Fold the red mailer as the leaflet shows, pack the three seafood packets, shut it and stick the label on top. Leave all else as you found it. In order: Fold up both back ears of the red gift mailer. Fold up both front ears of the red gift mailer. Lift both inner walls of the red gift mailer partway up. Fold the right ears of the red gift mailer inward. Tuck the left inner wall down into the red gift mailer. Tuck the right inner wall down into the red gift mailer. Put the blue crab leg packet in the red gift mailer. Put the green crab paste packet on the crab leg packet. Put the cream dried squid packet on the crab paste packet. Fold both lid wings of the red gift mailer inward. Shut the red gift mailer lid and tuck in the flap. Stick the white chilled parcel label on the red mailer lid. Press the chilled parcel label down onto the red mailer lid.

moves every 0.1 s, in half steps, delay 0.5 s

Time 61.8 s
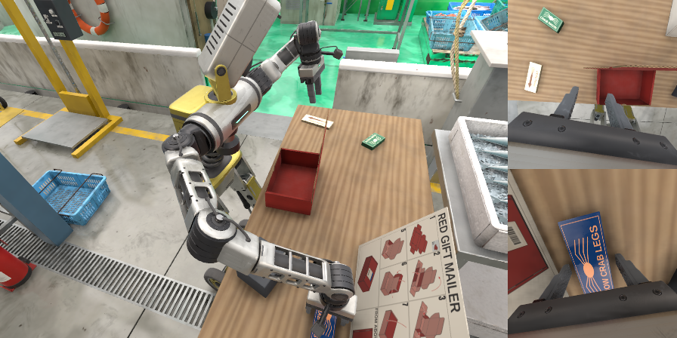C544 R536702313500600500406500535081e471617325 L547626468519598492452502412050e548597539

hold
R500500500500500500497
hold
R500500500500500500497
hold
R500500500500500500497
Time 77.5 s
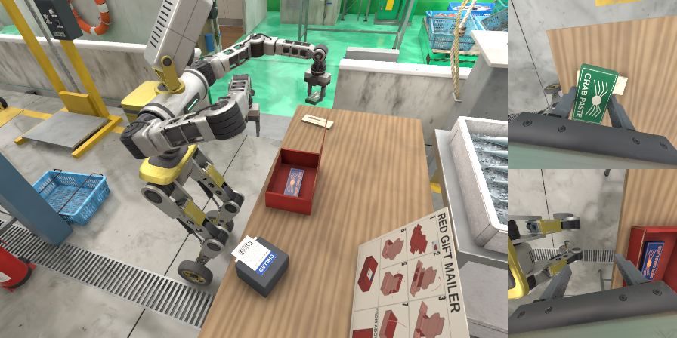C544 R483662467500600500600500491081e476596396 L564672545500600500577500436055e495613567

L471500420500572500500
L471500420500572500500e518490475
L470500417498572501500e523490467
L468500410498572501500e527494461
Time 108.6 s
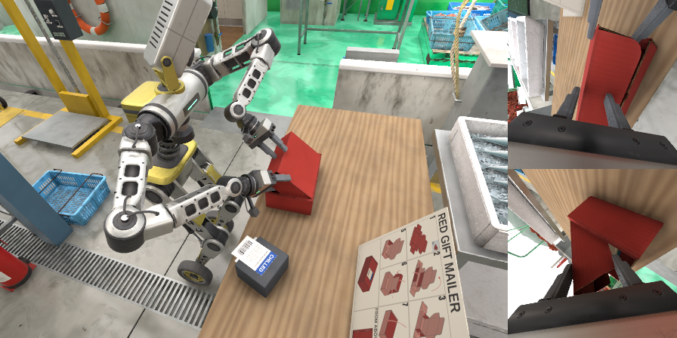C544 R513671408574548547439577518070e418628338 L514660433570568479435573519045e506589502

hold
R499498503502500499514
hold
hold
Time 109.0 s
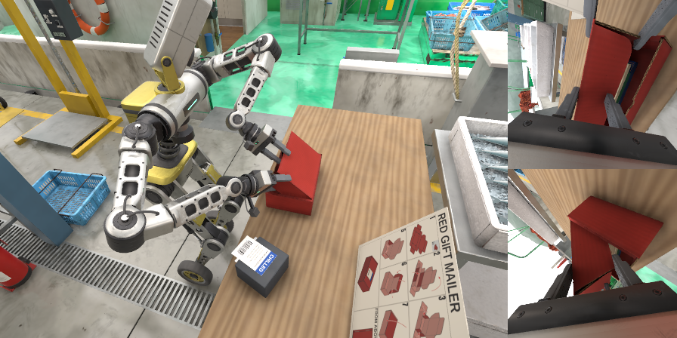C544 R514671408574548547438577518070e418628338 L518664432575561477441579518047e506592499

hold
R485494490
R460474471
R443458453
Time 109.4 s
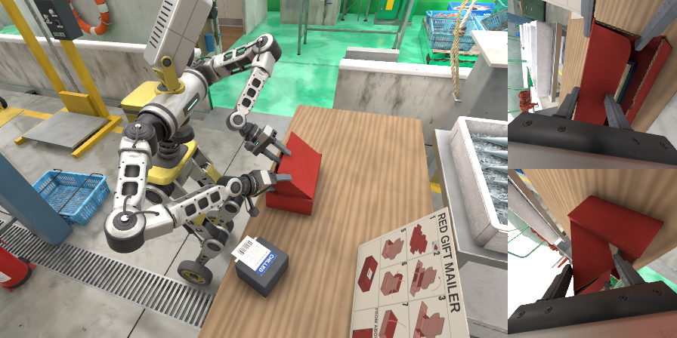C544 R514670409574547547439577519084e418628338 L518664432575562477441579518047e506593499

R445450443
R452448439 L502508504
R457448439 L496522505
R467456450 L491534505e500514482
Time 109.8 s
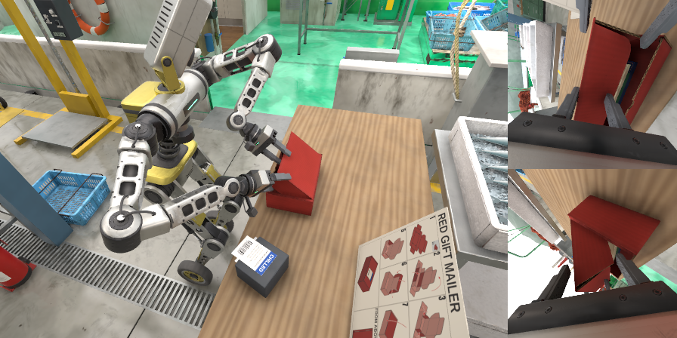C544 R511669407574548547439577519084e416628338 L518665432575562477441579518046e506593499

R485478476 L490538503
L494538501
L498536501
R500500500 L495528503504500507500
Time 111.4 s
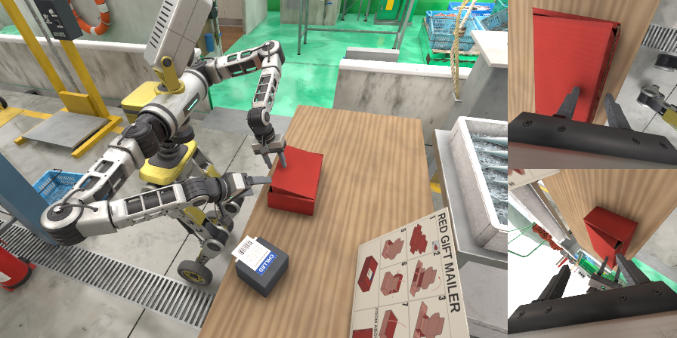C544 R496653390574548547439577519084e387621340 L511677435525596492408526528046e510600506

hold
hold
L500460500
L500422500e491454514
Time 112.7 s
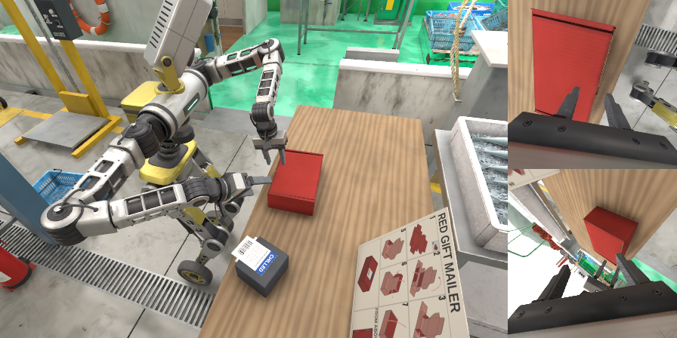C544 R496653390574548547439577519084e387621340 L510672435520598494406521528046e510599507

L496498497 B473501446
B469502438
B468502435
R500500500 B469502438
B473501447
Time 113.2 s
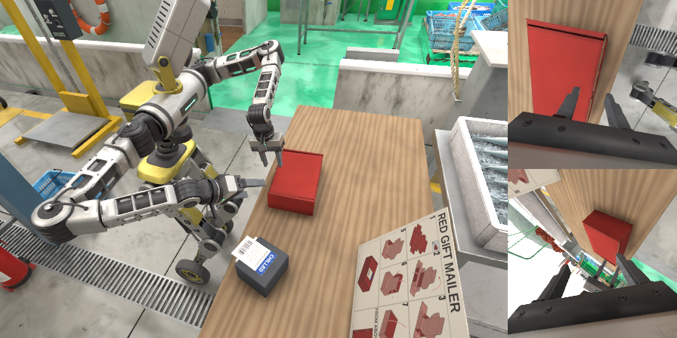C544 R489653386576548544440577522084e381621341 L505672431519598493408521533046e509599504

B480501459
B488501475
R504502500 L503502501
R505502502
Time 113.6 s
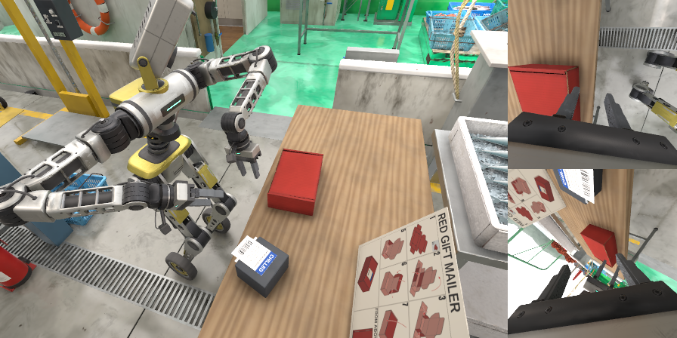C544 R458653378583548528445577533084e345621354 L483672419518598490416521550046e502599490

L503500501
hold
hold
hold
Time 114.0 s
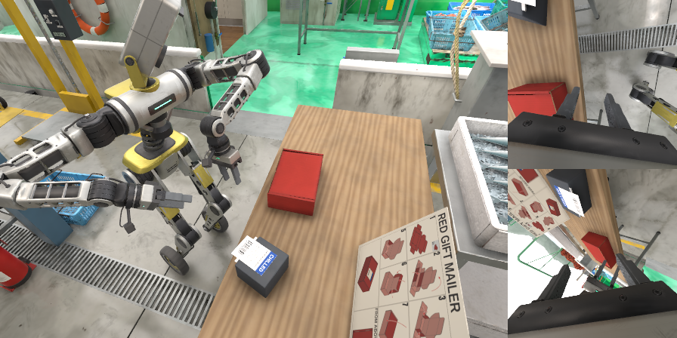C544 R441653377586547519449577539084e322621367 L470672414517598488422521559046e495599482

R519520472494506497460 L545496530502494504460
R540540443486514496460 L588490560502488508460
R548548436484516495464 L606490573503486510468
R545546435485516492500 L604490572505484509500
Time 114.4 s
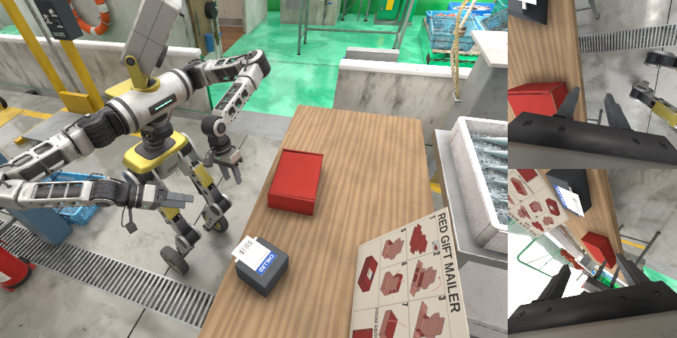C544 R442653377586548519449577539084e323621367 L471672415517598488422521558046e496599482

R542544435485516492500 L597490569505486509500
R541540440486514494500 L595492565504486507500e511504571
R527526461491510496500 L596492567504486507500
L599488568504486507500
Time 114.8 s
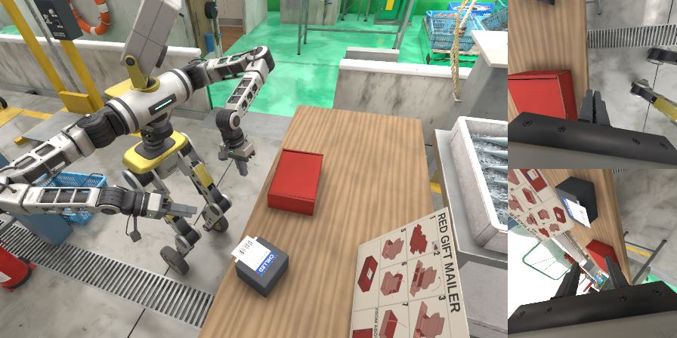C544 R448659369588547511453580537042e327621364 L484671423514598489418517554000e500599491

L601488571506486508500
L603488570506484508500
L598490566506484506500
L592492562505486504500
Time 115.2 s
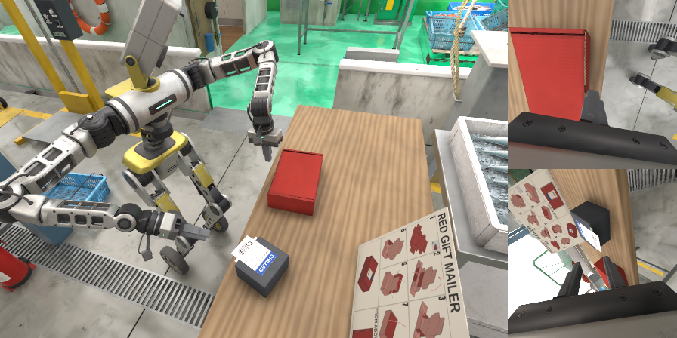C544 R457668356590543497461586532040e337624359 L506669438508599494411510545000e505601510

L564494543504492503500
L529496521501496502500
L507498505
L502500499502500499500
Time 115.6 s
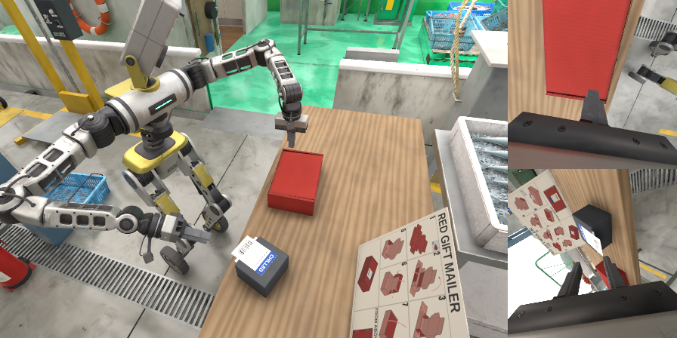C544 R457669355591542495462586532040e338625359 L528666453502600498406503534000e505604522

hold
L500500500
R502500499
R512508498500498500500
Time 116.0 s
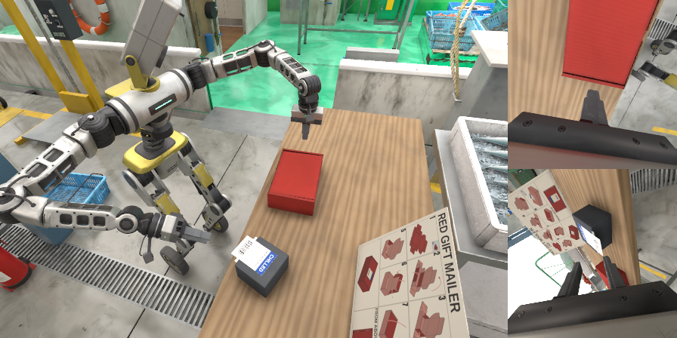C544 R457669355591542495462586532040e338625359 L540665461500600499404500529000e505606525

R525518496
R530522493500496500500
R533524494500496500500
R541528496
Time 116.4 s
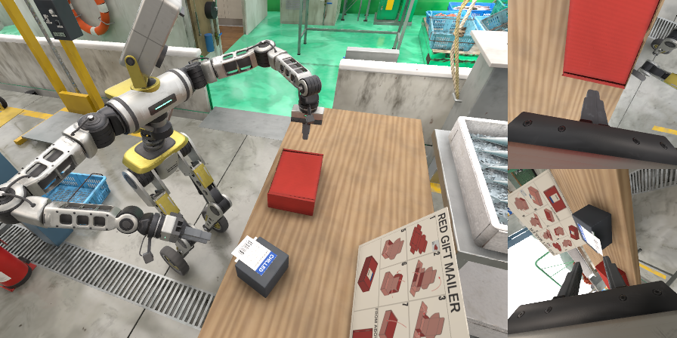C544 R457669355591542495462586532040e338625359 L540665461500600500404500529000e506606524

R549538499500498500500
R554538499
R555534498
R540524499
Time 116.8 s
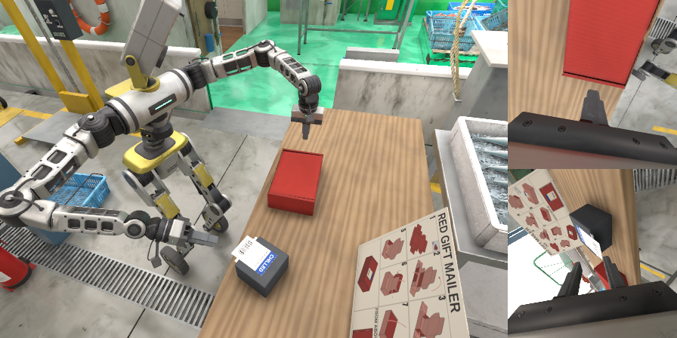C544 R462672354591542497461587531040e343627357 L540665461500600500404500529000e506606524

R520510499
R506502499
hold
hold
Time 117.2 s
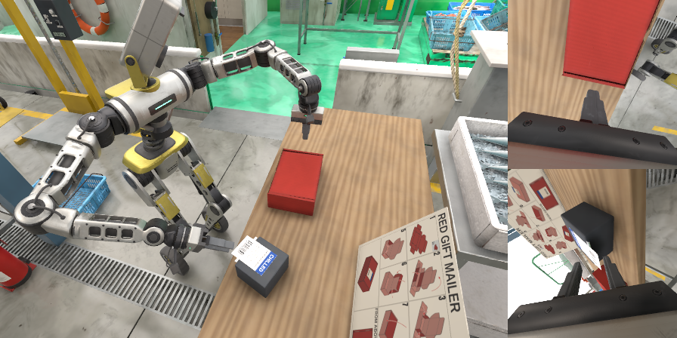C544 R473680353591542499460586531040e354633355 L540665461500600500404500529000e506606524

R500500500500500500460
hold
hold
hold
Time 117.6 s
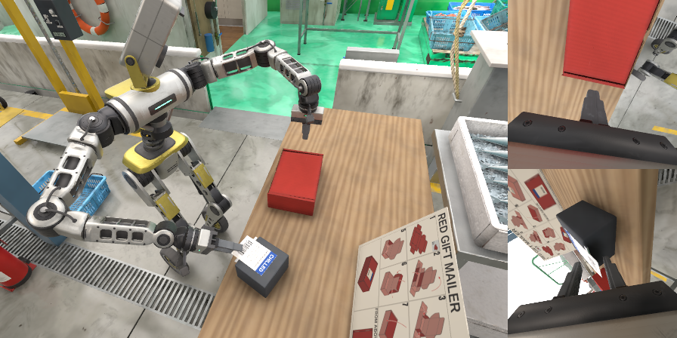C544 R478683353591542498461587531040e360636355 L540665461500600500404500529000e506606524

hold
R497506504
R497492506
R500470504
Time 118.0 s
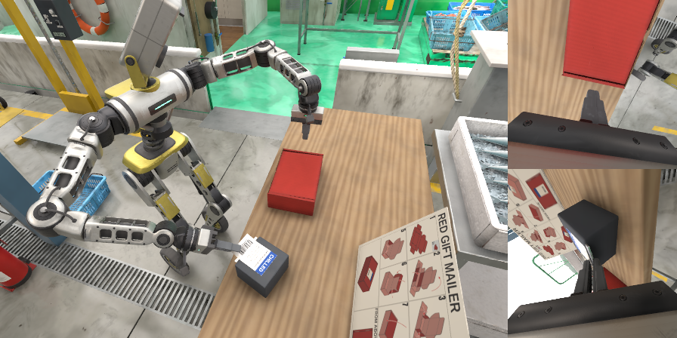C544 R478680353591540498462587530000e360636355 L540665461500600500404500529000e506606524

R507450496
R511442492
R517438489
R516430487
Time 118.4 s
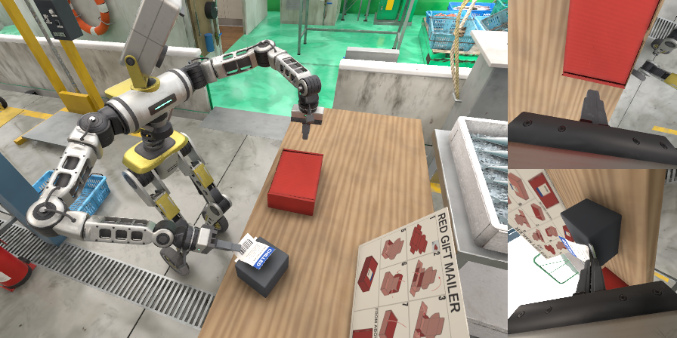C544 R478681353591541498461587530000e359636355 L540665461500600500404500529000e506606524

R516424492
R530446536500494500500
R549482589499488498500
R559502616498484496500e560534502
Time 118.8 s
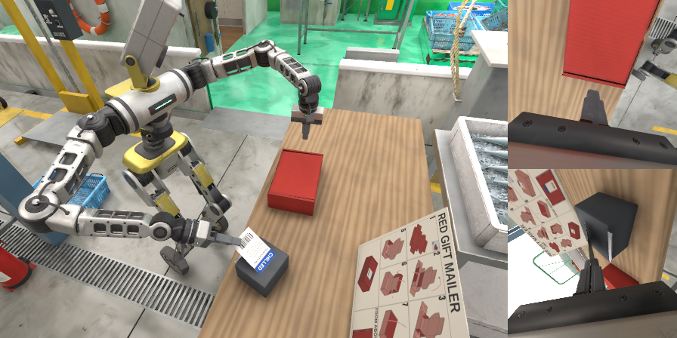C544 R480670352591542498461587531000e360629354 L540665461500600500404500529000e506606524

R559506620498484496500e569534507
R557504621497484495500e575538513 Le499492498
R557504621497484495500e577552521
R557504621497484495500e578558529
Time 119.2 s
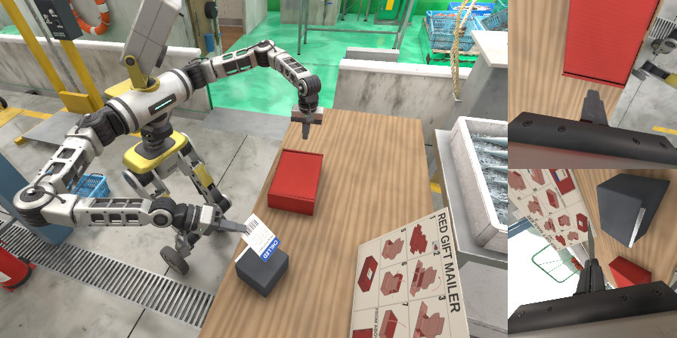C544 R485657357591542501460587529000e363621353 L540665461500600500404500529000e506606524

R556504620497484495500e579560538
R556502620496484493500e581552546
R556504620498484492500e579552556
R556504615498486492500
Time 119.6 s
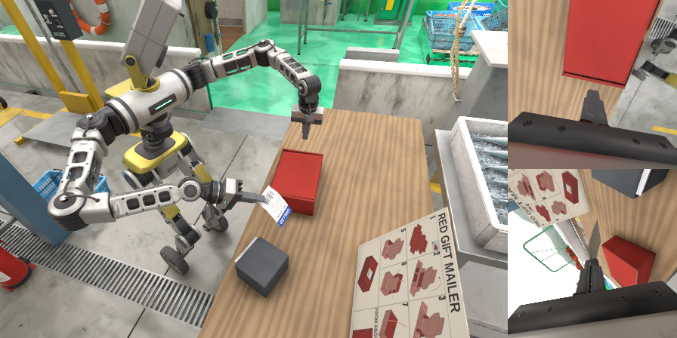C544 R499658383591539512459589522000e378628354 L540665461500600500404500529000e505605524

R552504606498486492500
R535500574499490494500
R514500535
R503500510
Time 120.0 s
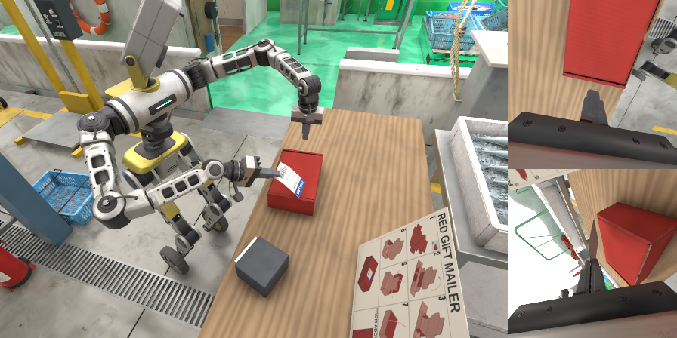C544 R512659410591536522461591515000e396641362 L540665461500600500404500529000e505605524

hold
hold
R502514499498500496500 L495506464
R501528497496500493500 L490514430
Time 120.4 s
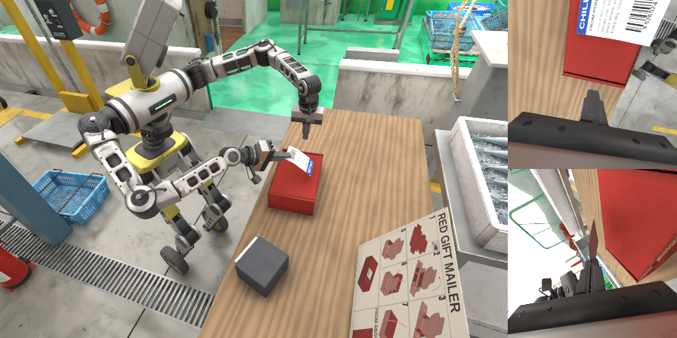C544 R522659430590532529464593511000e411648375 L540665461500600500404500529000e505605524

R499532498499500494500e487538514 L487516416
R496530500e486536512 L488516418
R488538504e482540514 L488518421
R484548504e476550519 L487524423
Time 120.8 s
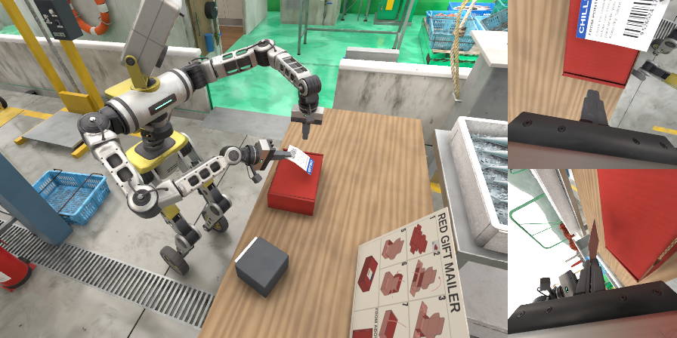C544 R522659430590531529464593511000e412649376 L540665460500600500404500529000e505605524

R484552504498500496500e470562529 L483542441
R485550506499500494500e467562536 L480558463
R491532505500500496500e478538523 L487552484
R496510502499500498500e493514508 L495534496
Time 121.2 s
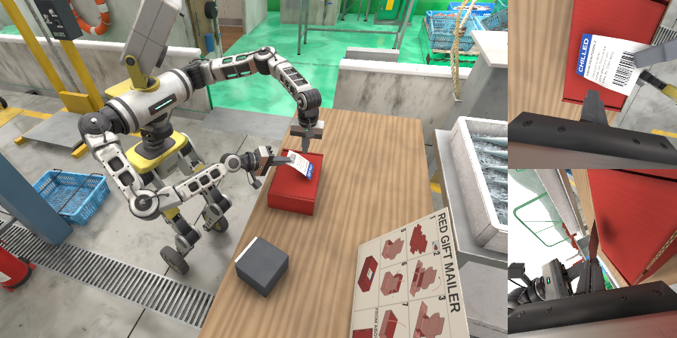C544 R521666430591528529468594510000e409656378 L537669442500600501404500529000e506606509

L500522500
L501514502
hold
L501510502
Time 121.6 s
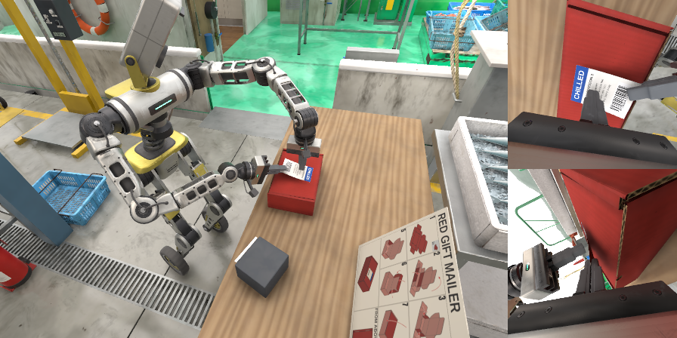C544 R518677431592526529470595510000e403669384 L533678431500600501404500529000e504611496

hold
hold
R500498500499500498513
hold
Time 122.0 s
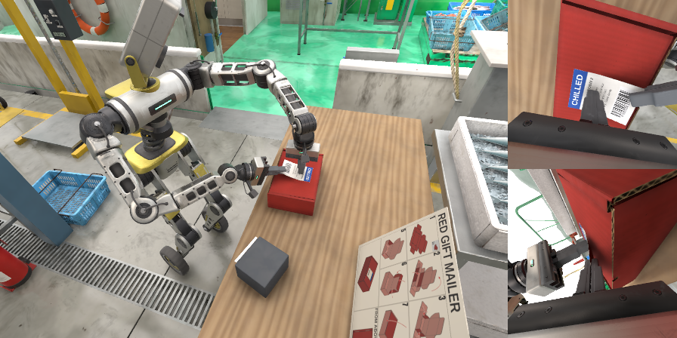C544 R518678431592526529470595509000e402670385 L533682431500600500404500529000e504614495

hold
hold
R480496488
R447486472e446520483
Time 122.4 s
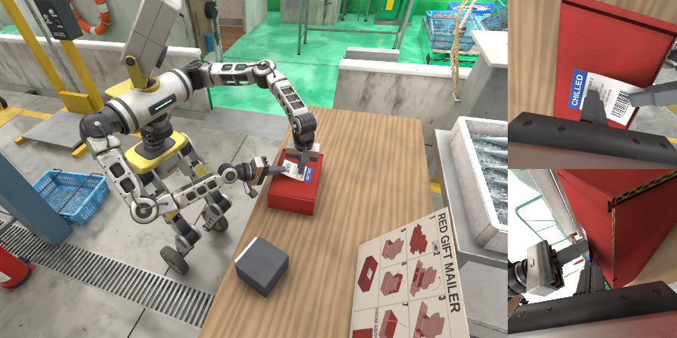C544 R518678431592526529470595509000e402670385 L533682431500600500404500529000e504614495

R434480449e430516471
R450482427e439484449
R465484412e449456434 L502496499501500502500
R469484408e453442432 L500480500501500506500
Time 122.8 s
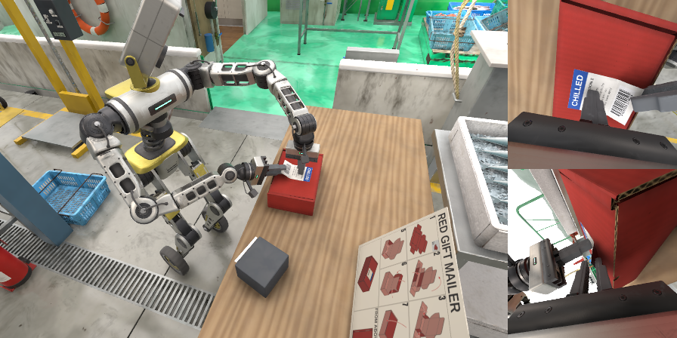C544 R517677431592526529471595509013e402670385 L533682431500600500404500529000e504614495

R476486429 L498472501501500506500
R488492465
L500496500
hold
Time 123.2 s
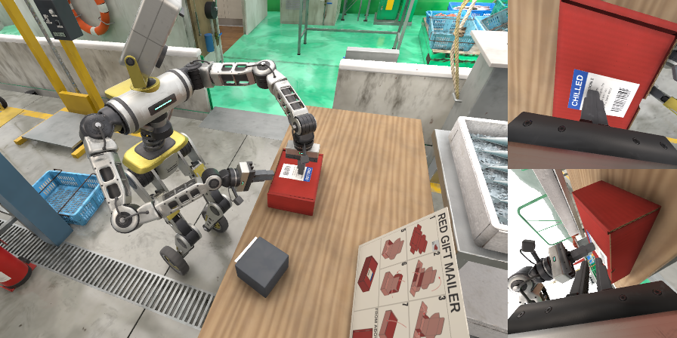C544 R505673418592526528471595509013e389671378 L533682431500600500404500529000e504614496

L500500500
hold
hold
R501502502
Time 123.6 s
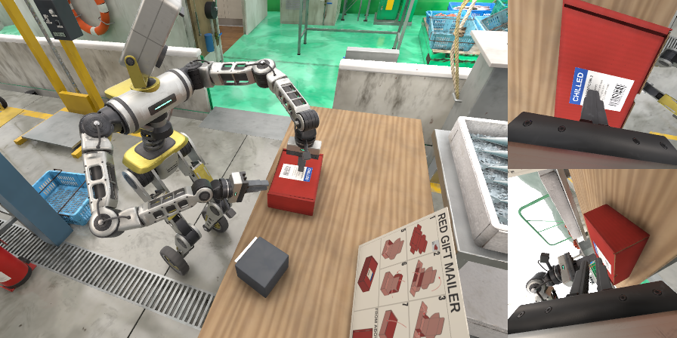C544 R501671406592526529471595509013e382662367 L533678431497600501404497529000e504613495

hold
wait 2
L500500500500500500540
L500500500500500500540
L500500500500500500540
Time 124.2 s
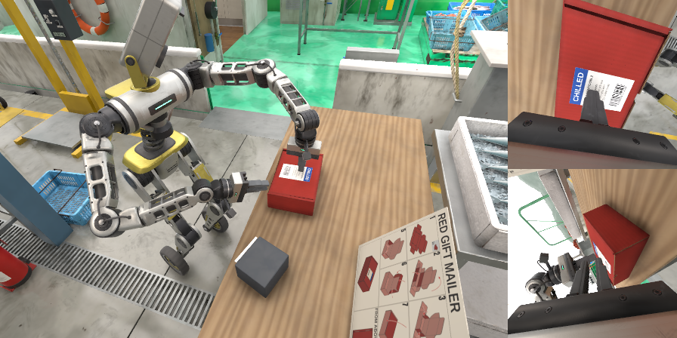C544 R501671407592526529471595509013e382662367 L533678431497600501404497529000e504613495

L500500500500500500517
hold
hold
L500506500
L500518500
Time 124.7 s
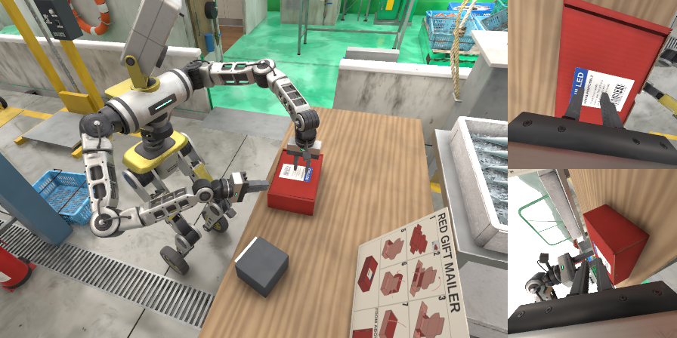C544 R501671407592526529471595509013e382662368 L533678431497600501404497529040e504613495

L500524500
L500520500
L500512500
hold
L500506500
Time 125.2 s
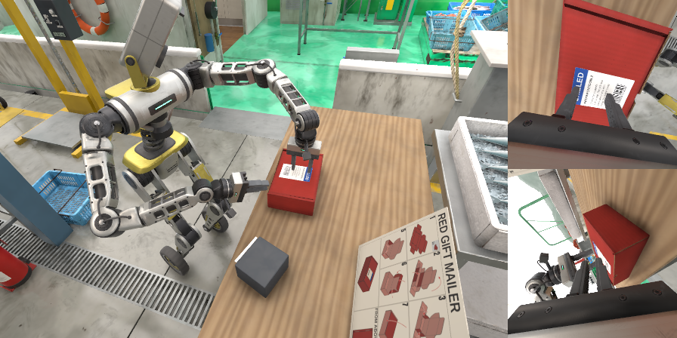C544 R501671407592526529471595509013e382662368 L533679431497600501404497529047e504613495

L500496500
L487490505
L461490512
L457496513
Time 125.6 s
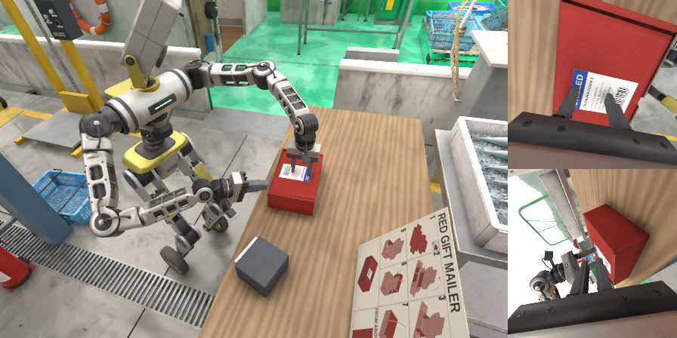C544 R501671407592526529471595509013e382662368 L533682431497600501404497529047e504614495

L479508507
L496514502
L500516500
L500510500
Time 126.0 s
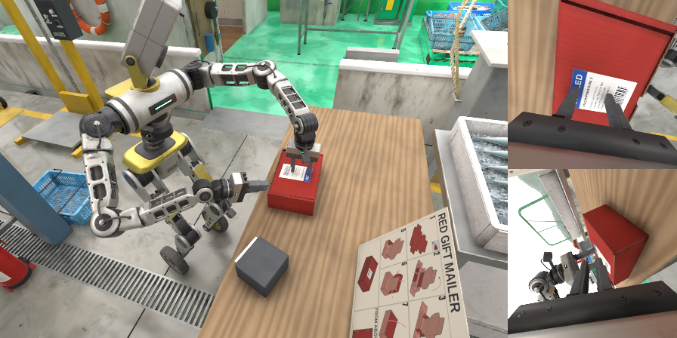C544 R501671407592526529471595509013e382662368 L532681431497600501404497529047e504614496

L500510500
hold
hold
R492478468501500502540 L499468507499500503523
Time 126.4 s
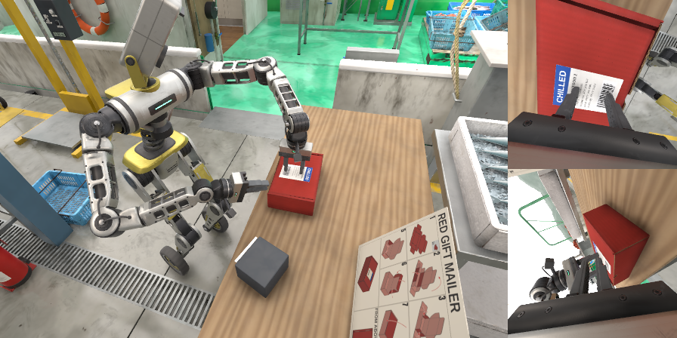C544 R501671407592526529471595509013e382662368 L526682433497600501404497529047e505613500

R482456435501500502540 L499428516495500503500
R477446422500500500540e468414449 L499412537484500504500
R479452430499500498524e470414457 L498424560478500505500
R488470456e483448477 L500434572474500507500
L500438572472500508500
